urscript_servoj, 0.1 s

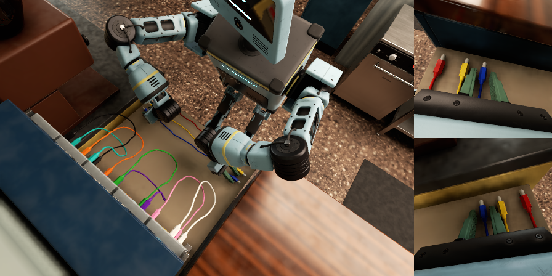R joints 137 27 -129 118 -92 100 -3, 414 -280 16, -2 -70 -71, -100 2 1, 28. L joints 135 13 -126 110 -85 100 0, 419 200 16, 0 72 -69, 100 -1 -1, 28. Torso joints 373. Base. Camera 734 234 899, -39 -23 -89, -61 79 7
servoj([2.3902, 0.4786, -2.2571, 2.0640, -1.6067, 1.7458, -0.0573]) # right
rq_move(191) # right
servoj([2.3638, 0.2244, -2.2059, 1.9256, -1.4774, 1.7522, -0.0011]) # left
rq_move(191) # left
set_torso([0.373])
set_base([0.000, 0.000, 0.0000])

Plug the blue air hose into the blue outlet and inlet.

rq_move(255) # right
rq_move(255) # left
set_base([0.000, 0.000, -0.0001])
